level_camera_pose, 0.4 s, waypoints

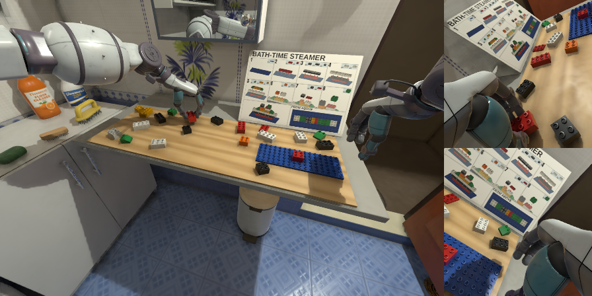R 381 287 384, 0 100 0, 32 0 95, 58, tips 21 19 153, 34 97 154, 9 97 154. L -133 340 674, 4 100 2, -94 5 -35, 25, tips 22 -36 153, 34 -81 154, 9 -81 154. Base. Head 11 38. Camera 389, 0 61 79, 100 0 0
R595572346500600500532500595058t500500500i500500500m500500500 L467585418504600502406505465025t500500500i500500500m500500500 B500500500 E500500

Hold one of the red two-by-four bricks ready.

L467585420503600503429504430010t503466488i498517495m499517493
